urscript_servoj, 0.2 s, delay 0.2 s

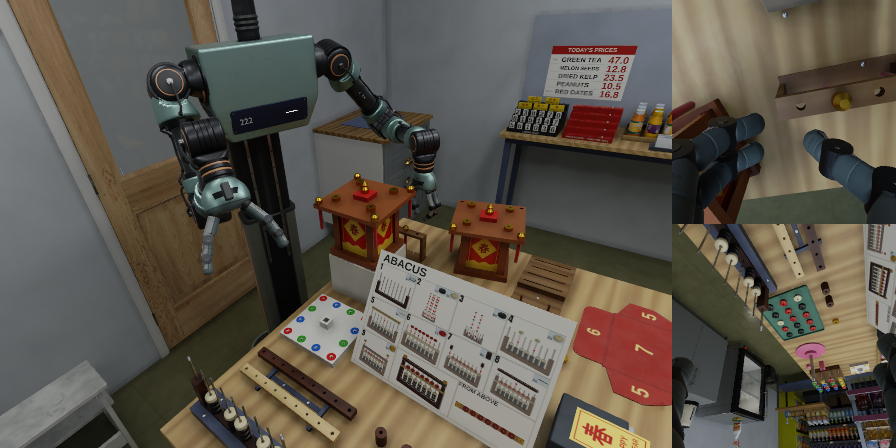R joints 19 0 126 0 -111 -90, 540 -238 398, 56 0 -83, 0 100 0, 126, tips 0 -75 146, 12 74 147, -12 74 147. L joints -13 41 118 40 -96 26, 360 370 190, 3 -1 -100, -99 -13 -3, 27, tips 0 23 146, 12 -22 147, -12 -22 147. Torso joints 935. Base. Camera 1142 -350 795, -76 39 -52, 50 86 -8
servoj([0.3279, 0.0075, 2.2076, 0.0062, -1.9346, -1.5658]) # right
rq_move(0) # right
set_thumb([0.000, -0.075, 0.146]) # right
set_index([0.012, 0.074, 0.147]) # right
set_middle([-0.012, 0.074, 0.147]) # right
servoj([-0.2260, 0.7213, 2.0568, 0.7030, -1.6831, 0.4451]) # left
rq_move(199) # left
set_thumb([0.000, 0.023, 0.146]) # left
set_index([0.012, -0.022, 0.147]) # left
set_middle([-0.012, -0.022, 0.147]) # left
set_torso([0.935])
set_base([0.000, 0.000, 0.0000])

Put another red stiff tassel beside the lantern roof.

servoj([0.3300, 0.0033, 2.2029, 0.0014, -1.9324, -1.5690]) # right
servoj([-0.4025, 0.5581, 2.1546, 0.4174, -1.6875, 0.1562]) # left
set_thumb([0.000, 0.022, 0.146]) # left
set_index([0.012, -0.021, 0.146]) # left
set_middle([-0.012, -0.022, 0.146]) # left
set_base([0.000, 0.000, 0.0005])
